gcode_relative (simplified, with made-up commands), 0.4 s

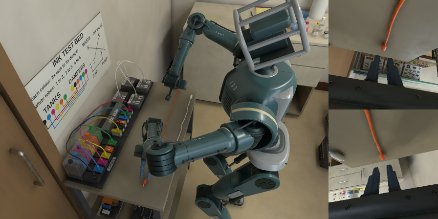R 404 -254 48, 0 -71 -71, 100 0 0, 17. L 399 332 47, -1 71 -70, -100 0 0, 17. Base. Camera 142 836 986, 22 -67 -71, -96 -28 -3

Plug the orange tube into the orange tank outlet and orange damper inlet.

T1 G91 G1 X2.6 Y-0.2 Z-27.8
T2 G91 G1 X2.6 Y-0.5 Z-27.0
